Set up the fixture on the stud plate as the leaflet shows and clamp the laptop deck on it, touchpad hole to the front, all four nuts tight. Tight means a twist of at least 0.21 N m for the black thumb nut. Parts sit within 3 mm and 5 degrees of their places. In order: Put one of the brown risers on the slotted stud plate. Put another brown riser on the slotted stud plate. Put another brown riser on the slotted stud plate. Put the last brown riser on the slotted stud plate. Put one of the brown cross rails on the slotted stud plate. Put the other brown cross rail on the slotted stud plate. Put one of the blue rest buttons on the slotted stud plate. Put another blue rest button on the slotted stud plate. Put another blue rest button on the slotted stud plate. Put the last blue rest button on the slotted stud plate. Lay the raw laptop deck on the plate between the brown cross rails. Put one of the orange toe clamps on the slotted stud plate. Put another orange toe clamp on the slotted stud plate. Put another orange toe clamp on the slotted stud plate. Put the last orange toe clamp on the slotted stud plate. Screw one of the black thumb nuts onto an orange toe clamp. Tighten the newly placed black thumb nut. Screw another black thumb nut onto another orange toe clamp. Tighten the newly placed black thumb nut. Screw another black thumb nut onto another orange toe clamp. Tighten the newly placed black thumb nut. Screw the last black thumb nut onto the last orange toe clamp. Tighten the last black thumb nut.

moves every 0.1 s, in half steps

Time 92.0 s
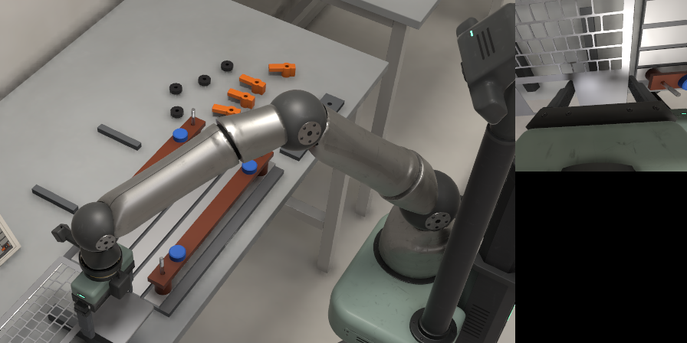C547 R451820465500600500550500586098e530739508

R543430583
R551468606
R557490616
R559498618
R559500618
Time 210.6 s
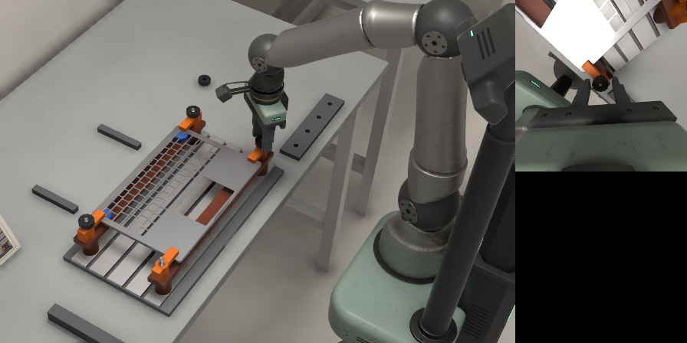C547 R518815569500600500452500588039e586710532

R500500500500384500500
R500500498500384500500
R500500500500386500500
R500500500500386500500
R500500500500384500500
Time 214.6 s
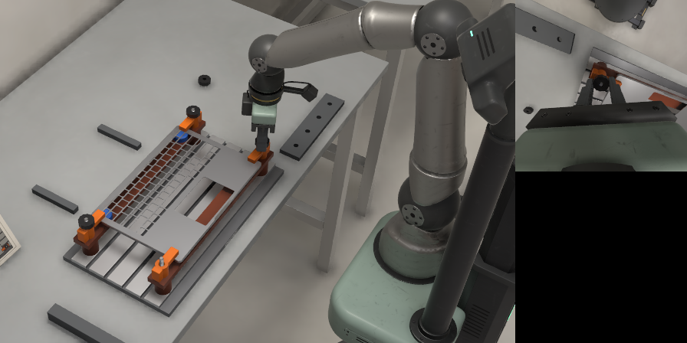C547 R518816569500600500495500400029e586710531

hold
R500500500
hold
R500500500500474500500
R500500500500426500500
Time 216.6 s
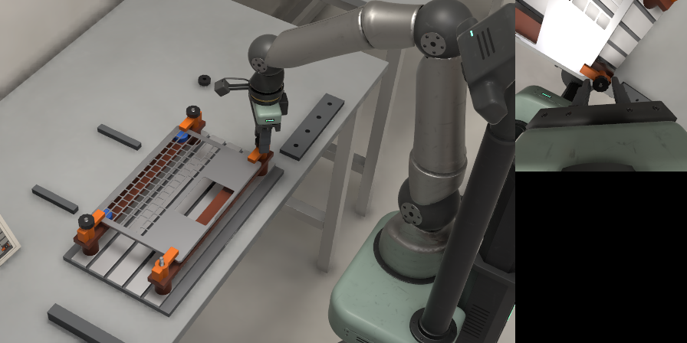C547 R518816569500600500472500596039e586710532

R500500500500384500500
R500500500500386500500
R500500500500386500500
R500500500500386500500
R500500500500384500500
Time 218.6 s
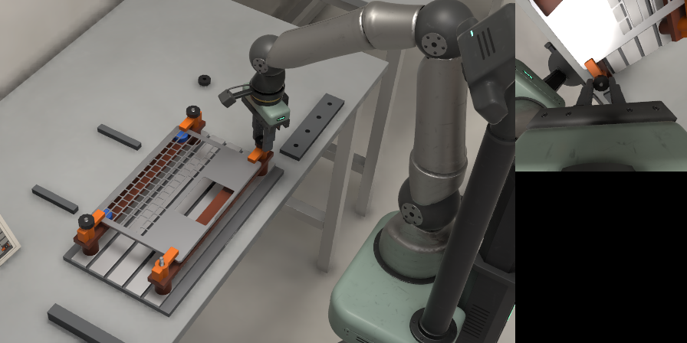C547 R519816569500600500458500591028e586710531

R498500501500616500500
R498500501500614500500
R498500501500614500500
R498500501500616500500
R498500501500616500500
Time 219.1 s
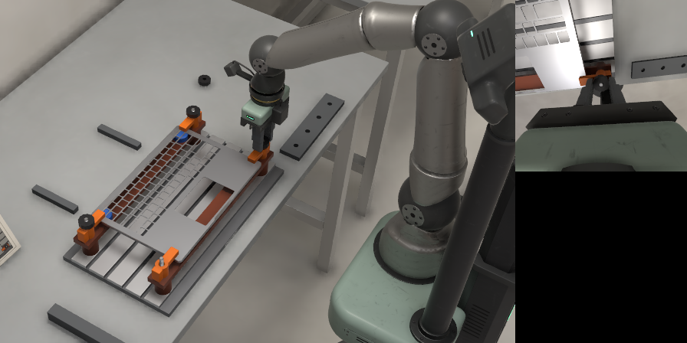C547 R519816569500600500554500584028e586710531

R497500503500616500500
R497500503500616500500
R497500503500616500500
R499500504500614500500
R499500504500614500500
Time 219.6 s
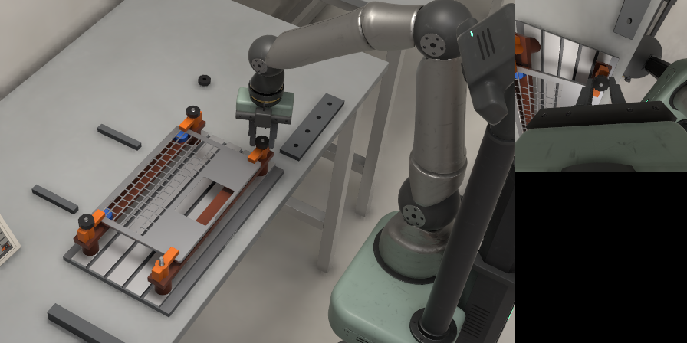C547 R518816568500600500598500479028e586710531

R499500504500616500500
R499500504500616500500
R499500504500614500500
R500500502500616500500
R501500502500616500500
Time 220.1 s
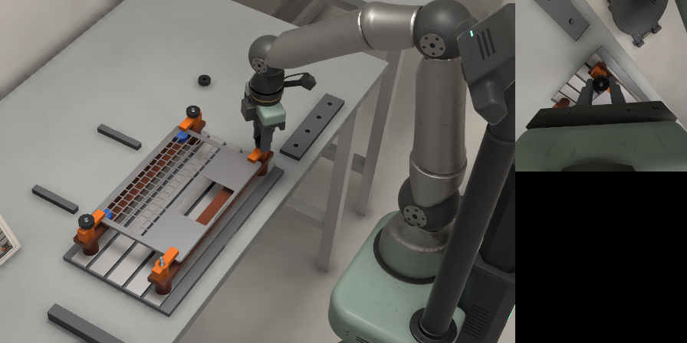C547 R518816569500600500525500403028e586710531

R501500502500588500500
R501500502500542500500
hold
hold
R501500502500500500511
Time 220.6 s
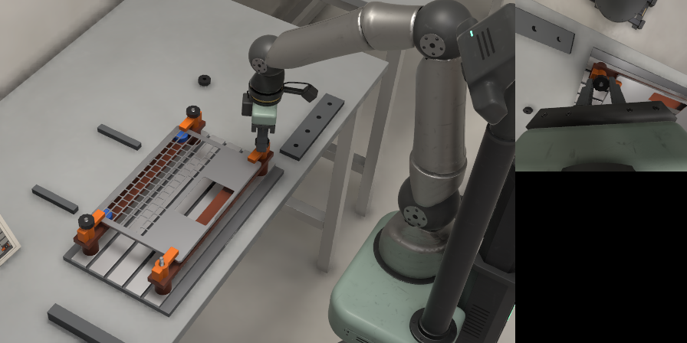C547 R518816569500600500495500400028e586710531

hold
hold
hold
R500500498500492500500
R500500500500450500500
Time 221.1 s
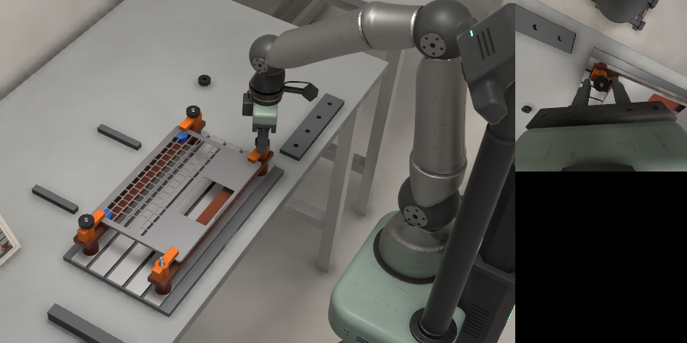C547 R518816569500600500503500400039e586710531

R500500500500406500500
R500500500500388500500
R500500500500386500500
R498500500500386500500
R498500500500384500500
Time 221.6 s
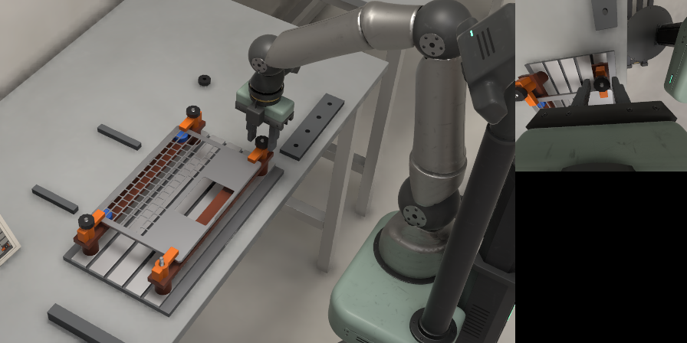C547 R518816569500600500589500454039e586710531

R500500500500384500500
R502500500500386500500
R500500500500386500500
R500500500500384500500
R500500500500384500500
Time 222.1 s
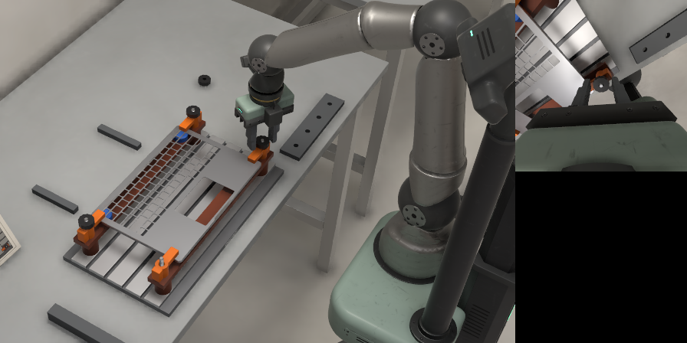C547 R518816569500600500580500559039e586710531

R500500500500386500500
R500500500500386500500
R500500500500384500500
R500500500500384500500
R500500500500386500500
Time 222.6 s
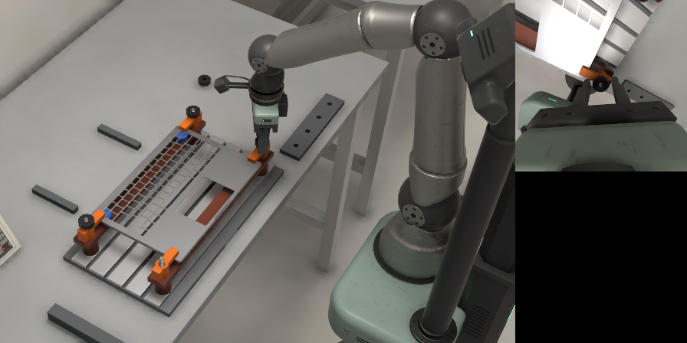C547 R518816569500600500494500600039e586710531

R500500500500386500500
R500500500500384500500
R500500500500384500500
R500500500500386500500
R500500500500386500500
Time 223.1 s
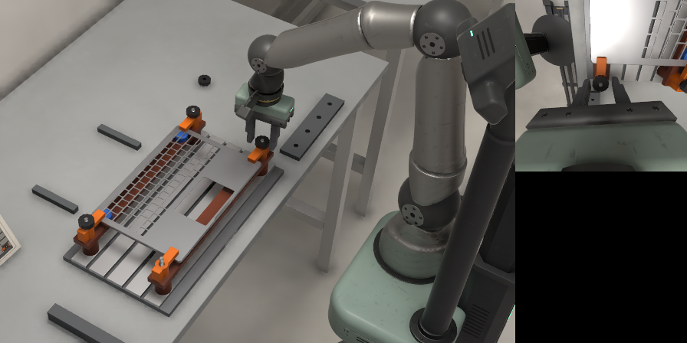C547 R518816569500600500404500529039e586710532

R500500500500384502500
R500500500500384502500
R500500500500394500484
R500500500500434500500
hold
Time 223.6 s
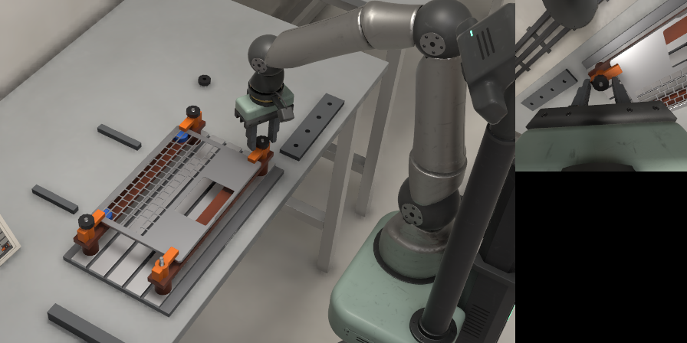C547 R518816569500600500415500447039e586710532

hold
R500500500500500500500
hold
hold
hold
R500500500500508500493
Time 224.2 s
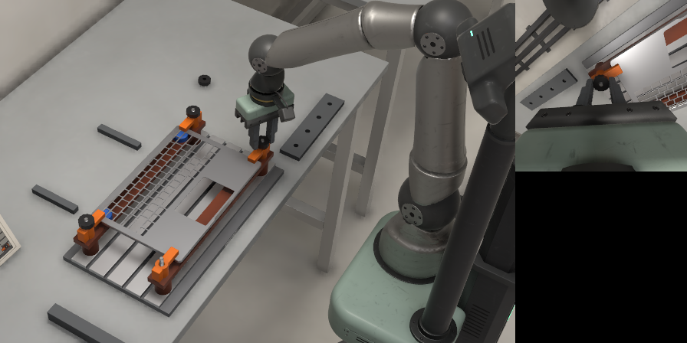C547 R518816569500600500415500447028e586710532

R500500500500550500500
R500500500500594500504
R500500500500610500500
R500500500500614500500
R498500500500616500500
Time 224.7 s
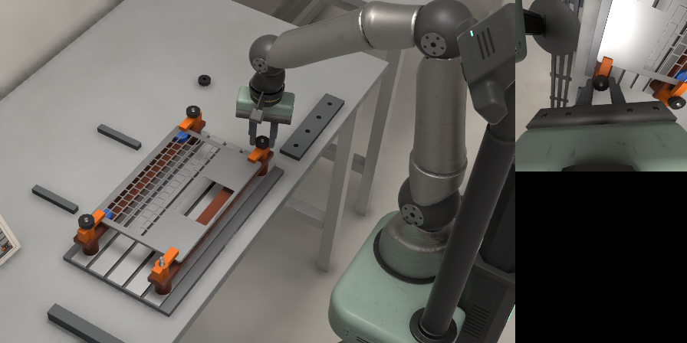C547 R518816569500600500403500525028e586710531

R498500500500616500500
R498500500500614500500
R498500500500614500500
R498500501500616500500
R498500501500616500500
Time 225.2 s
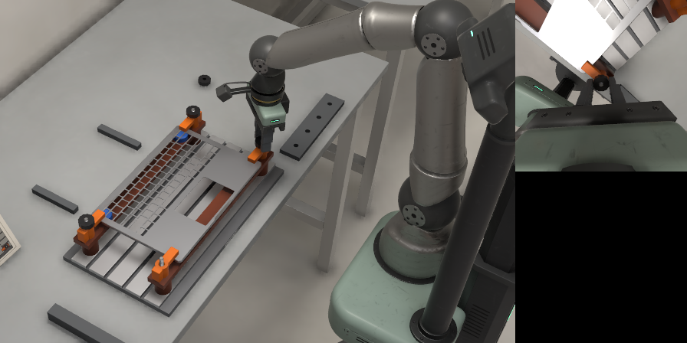C547 R519816569500600500479500598028e586710531

R498500501500616500500
R498500501500614500500
R498500501500614502500
R498500501500616502500
R498500501500616500500
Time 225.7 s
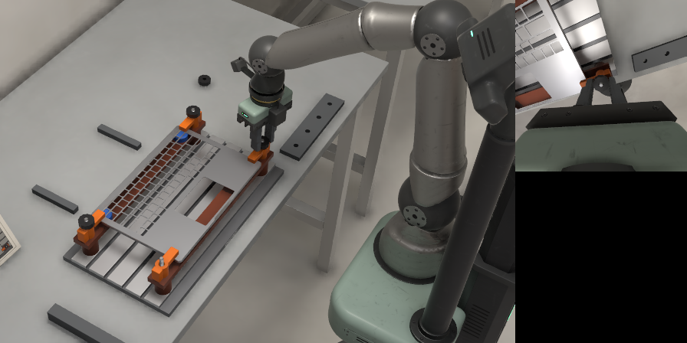C547 R519816569500600500571500570028e586710531

R498500501500614500500
R500500502500614500500
R499500504500616500500
R499500504500616500500
R500500502502616500500
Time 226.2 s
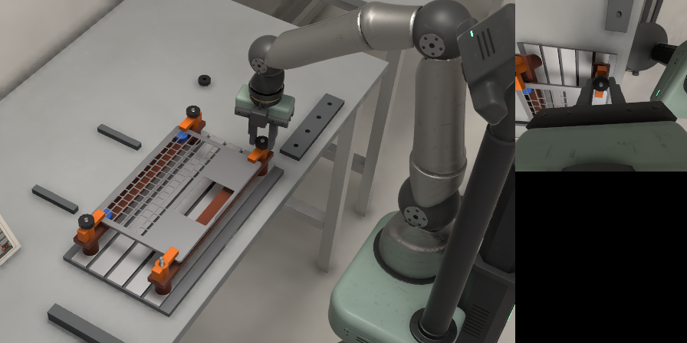C547 R518816569500600499591500458028e585710531

R500500502502616500500
R500500502500616500500
R500500502500614500500
R500500502500606500500
R500500502500566500500
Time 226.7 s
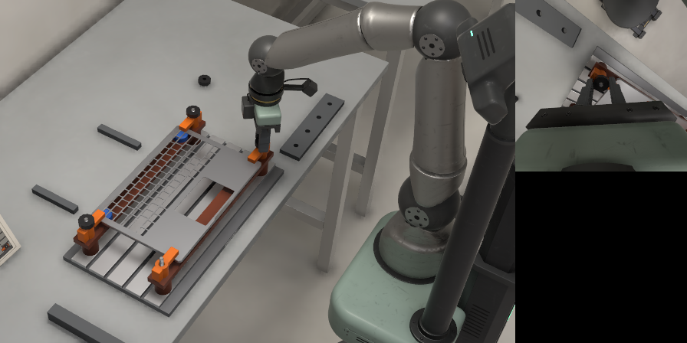C547 R518816569500600500506500400028e585710531

R500500502500524500500
hold
hold
R500500502500498500511
hold
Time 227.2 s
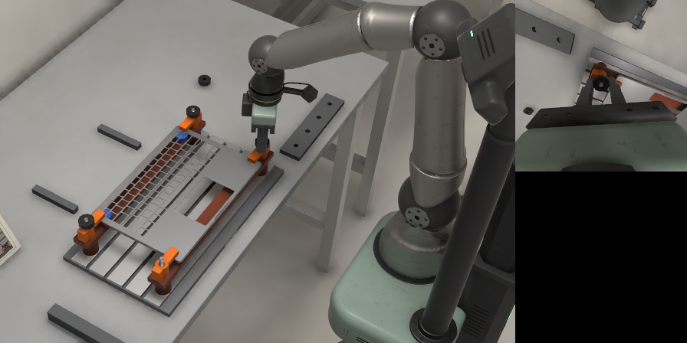C547 R518816569500600500495500400039e585710531

hold
hold
R500500500500492500500
R500500500500450500500
R500500498500406500500
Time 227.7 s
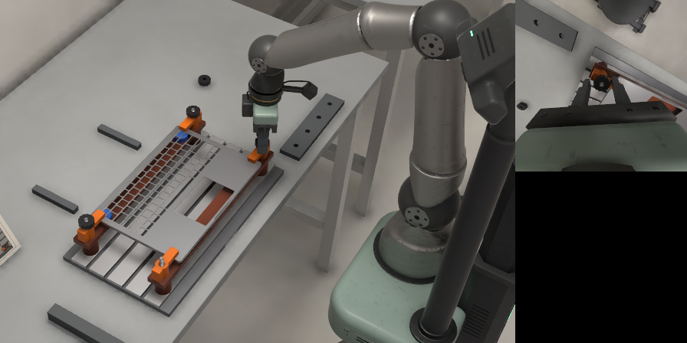C547 R518816569500600500512500401039e585710531

R500500498500388500500
R500500500500386500500
R500500500500386500500
R500500500500386500500
R500500500500384500500
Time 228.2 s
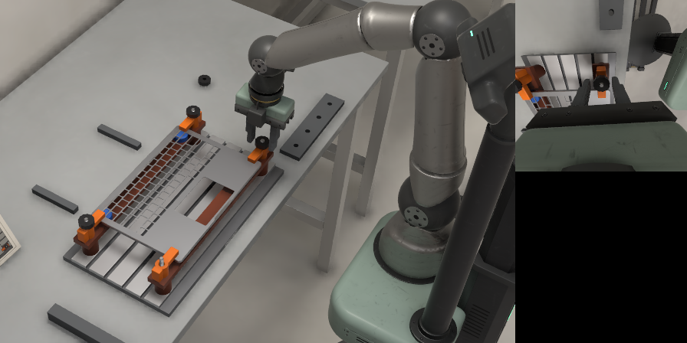C547 R518816569500600500593500464039e585710531

R500500500500384500500
R500500500500386500500
R500500500500386500500
R500500500500384500500
R500500500500386500500
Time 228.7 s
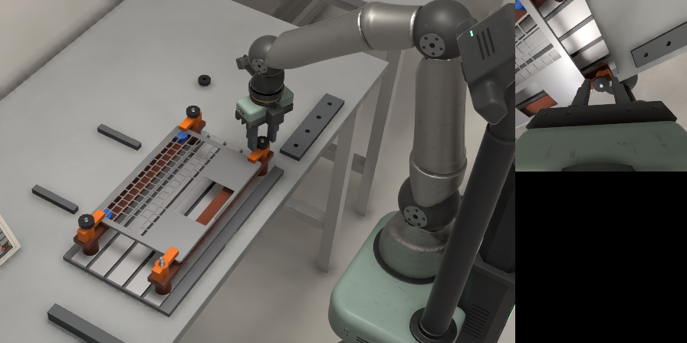C547 R518816569500600500573500568039e586710531

R500500500500386500500
R500502500500384500500
R500502500500384500500
R500500500500386500500
R500498500500386500500
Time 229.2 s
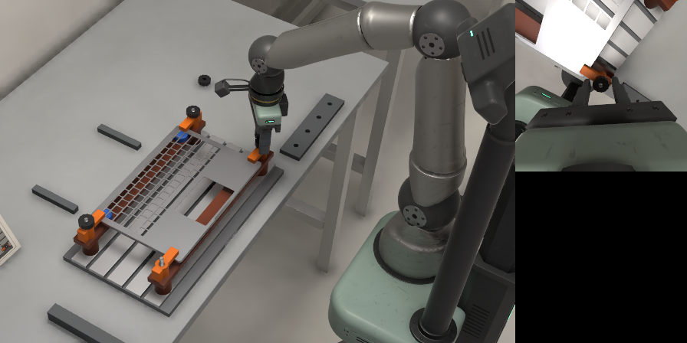C547 R518816569500600500472500596039e585710531

R500500500502384500500
R500500500502384500500
R502500500500386500500
R500500500500386500500
R500500500500384500500
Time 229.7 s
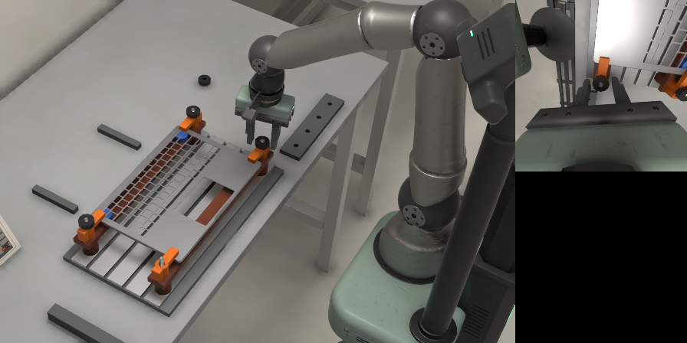C547 R518816569500600500402500518039e586710531

R500500500500384500500
R500500502500394500484
R500500500500436500500
R500500500500478500500
hold
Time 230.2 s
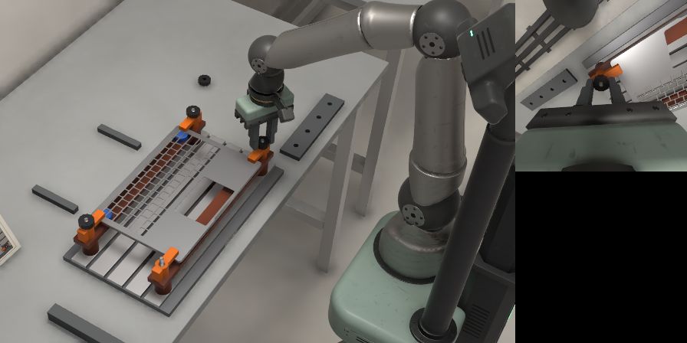C547 R518816569500600500415500447028e585710531

R500500500500508500500
R500500500500546500493
R500500500500588500504
R500500500500606500500
R500500500500608500500
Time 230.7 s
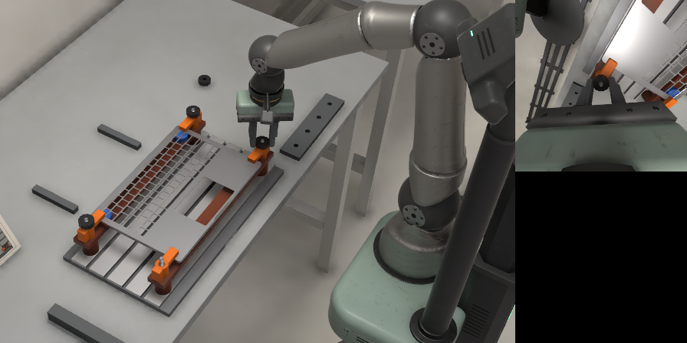C547 R518816569500600500401500490028e586710531

R498500500500608500500
R498500500500610500500
R498500500500608500500
R498500500500608500500
R498500500500608500500
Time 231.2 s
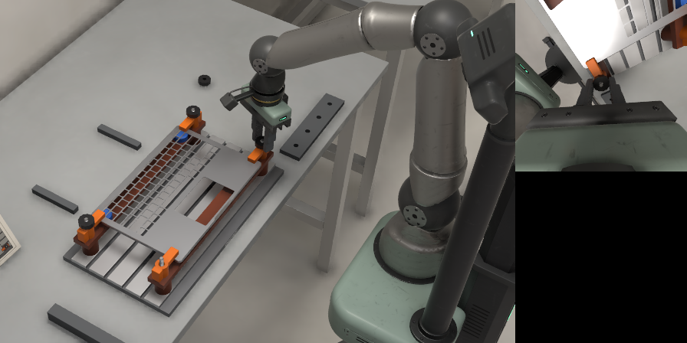C547 R519816569500600500450500587028e586710531

R498500501500610500500
R496500501500610500500
R496500501500608500500
R496500501500608500500
R497500503500608500500
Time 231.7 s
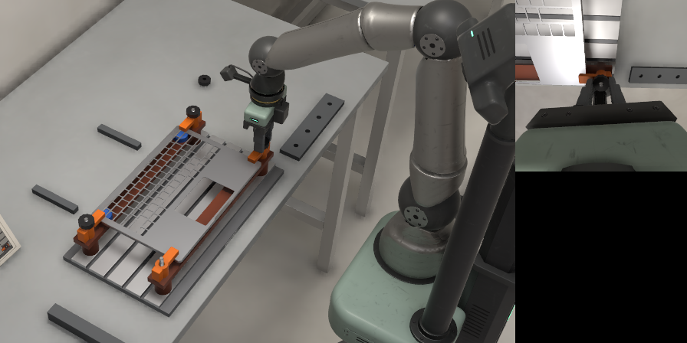C547 R519816569500600500550500587028e585710531

R497500503500608500500
R497500503502610500500
R497500503502610500500
R497500503502608500500
R499500504502608500500
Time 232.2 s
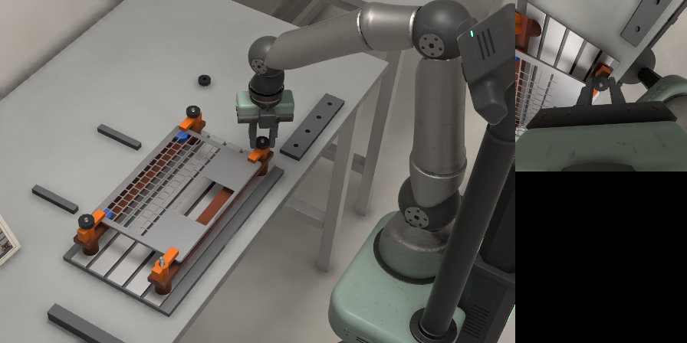C547 R518817568500600500600500501028e585710531

R499500504502610500500
R499500504502610500500
R499500504500608500500
R499500504500600500500
R500500502500590500500
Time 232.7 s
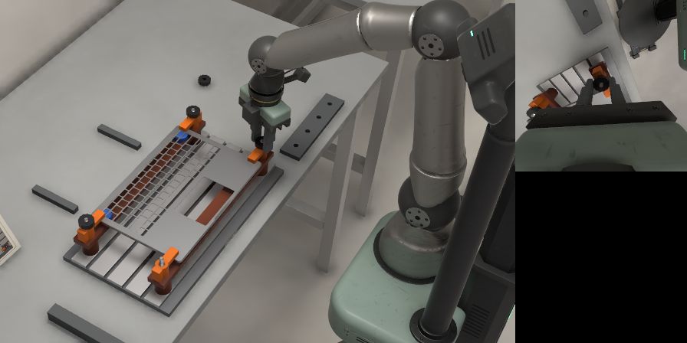C547 R518817569500600500554500416029e585710531

R500500502502578500500
R500500502502566500490
R500500502500554500500
R500500502500542500500
R500500502500526500500
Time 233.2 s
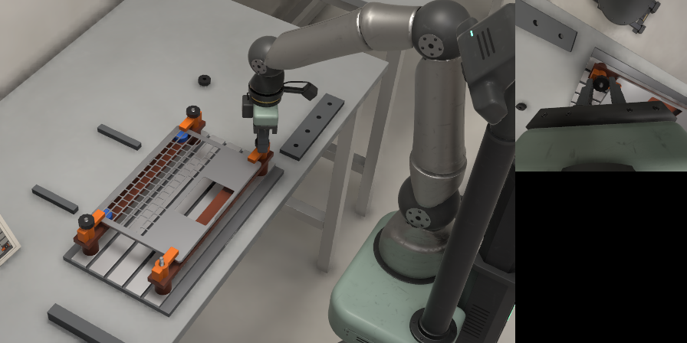C547 R518817569500600500500500400028e585710531

R500500502500512500504
hold
hold
hold
hold
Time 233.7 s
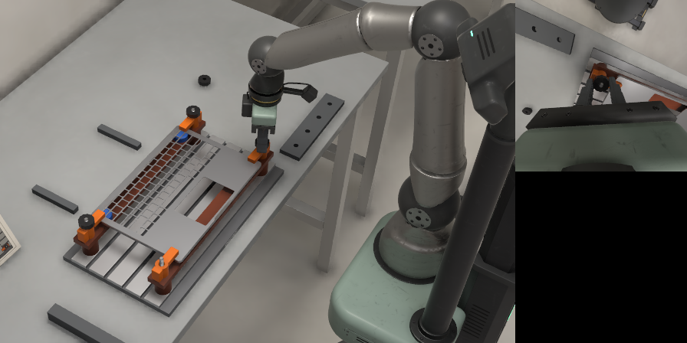C547 R518817569500600500496500400028e585710531

R500500502500500500518
hold
hold
hold
R500494500
R500480500
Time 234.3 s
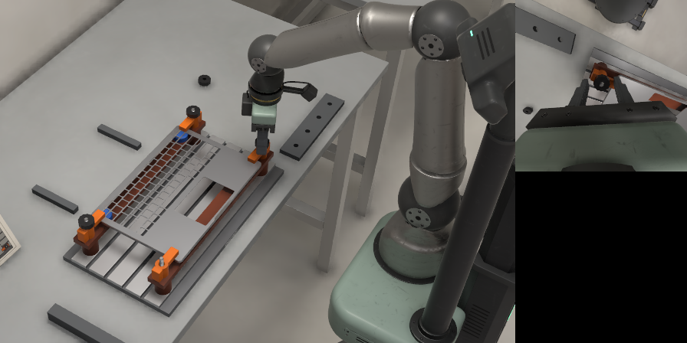C547 R518815569500600500496500400046e585710531

R495468513500490500500
R485458535500470500500
R472472563500446500500
R460504585500426500500
R454528598500416500500
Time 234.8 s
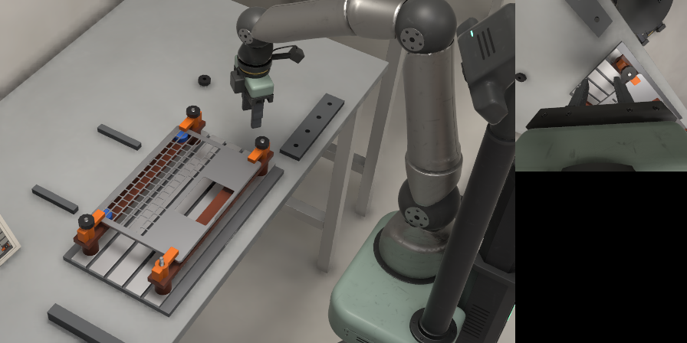C547 R511811585500600500541500409046e579712536

R455534602500414500500e436530574
R455534602500412502500
R453536604500412502500
R453534602501412502500
R453534602502412500500
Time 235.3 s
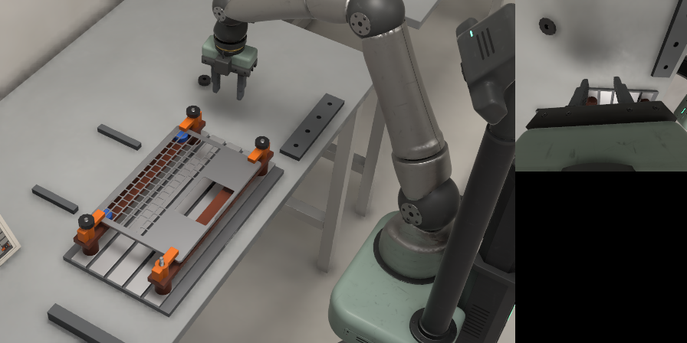C547 R499820613500600499595500470046e563723558

R453534602502412500500
R453536602501412502500
R456536598501416502500
R458538590500422500500
R468538570500438500500
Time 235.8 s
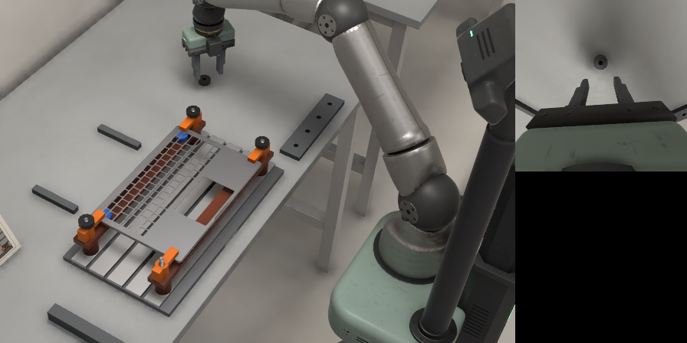C547 R487830639501600499589500546046e552743581

R480534545502462500500
R489524520502480500500
R494512507
hold
hold
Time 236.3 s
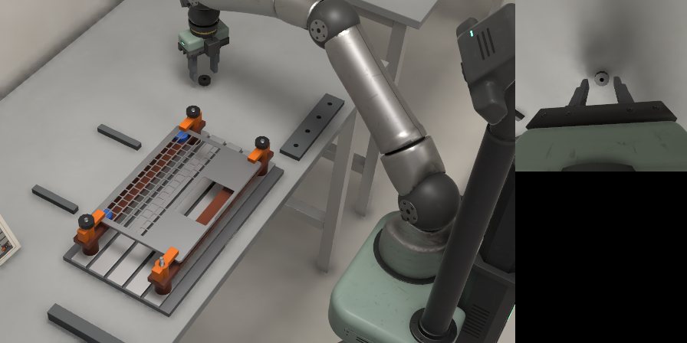C547 R485835644500600500582500558046e549751586

hold
hold
R502510500
R502522500
R502528500
R502526500e504508509
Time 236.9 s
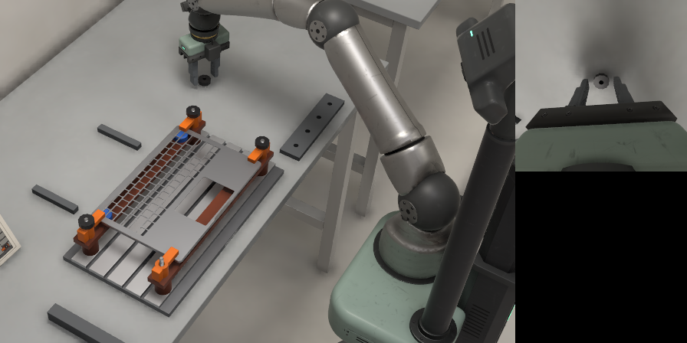C547 R485838644500600500582500558046e549752587

R502518500
R500508500500500502478
hold
hold
hold
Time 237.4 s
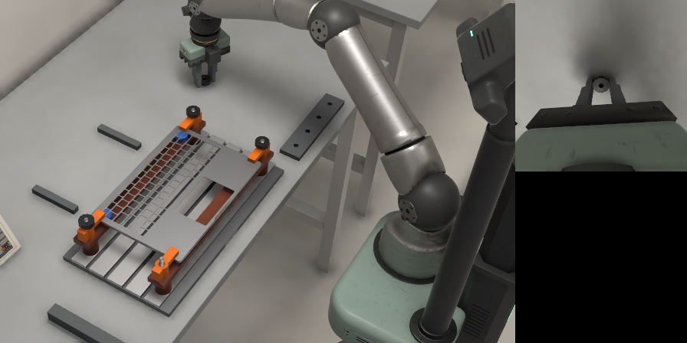C547 R485841644500600500582500558029e550752588

R500496500
R500484500500500500493
R500466500500500500504
R499434496500498500500
R499406489500492500500
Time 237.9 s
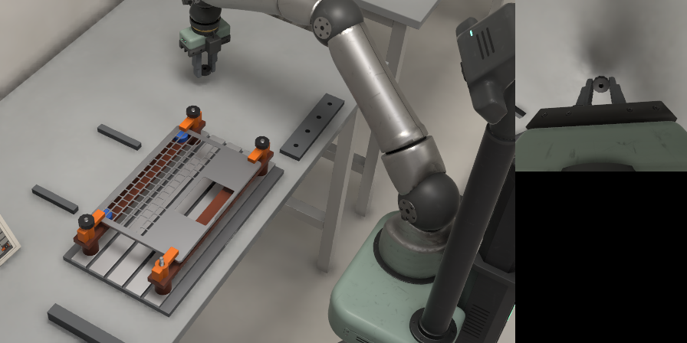C547 R485830643499600500581500559028e551749586

R497390470500478500500
R497394448500462498500
R493428414500440498500
R490466386500418500500
R489486375500408500500
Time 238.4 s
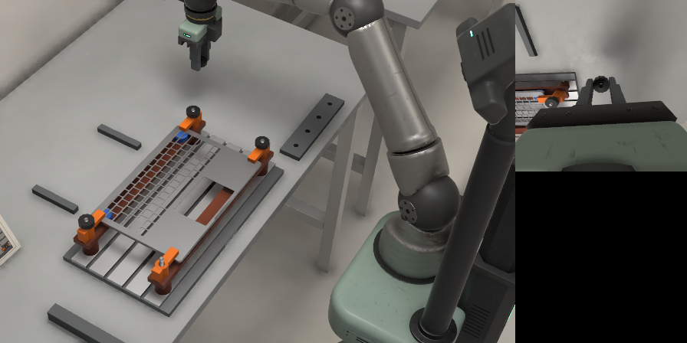C547 R483810621499600501537500593028e557735574

R491494372498408500500
R490498369498406500500e525466465
R490496371500406500500e522472469
R490496371500406500500
R490496369498406500500
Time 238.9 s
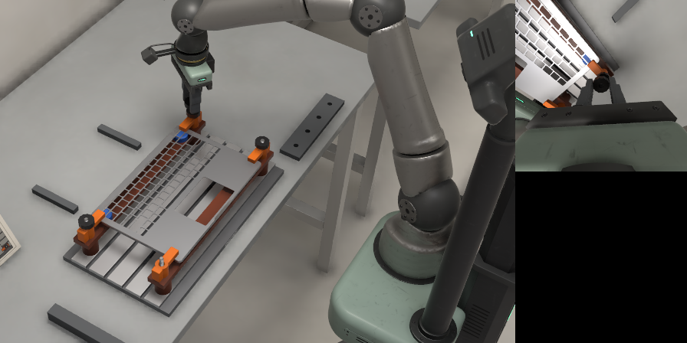C547 R480809585500600500450500586028e564725563

R490496371498406500500
R490496371500406500500
R490496371500408500500
R490496369500406500500
R490498371500406500500
